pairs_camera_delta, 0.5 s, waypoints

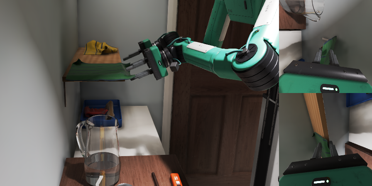R -50 -128 1286, -92 40 3, 39 87 32, 26. L -30 -71 1095, -92 39 3, -38 -87 -31, 26. Base. Camera 618, 2 -96 -30

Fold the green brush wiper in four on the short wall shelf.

R: position x=+0 y=+1 z=+0 rotation rx=+0.0 ry=-0.1 rz=+0.2 grip=-12 | L: position x=+1 y=+0 z=+0 rotation rx=+0.0 ry=-0.1 rz=+0.4 grip=-12 | base forward=+0 left=+0 turn_left=+0.0
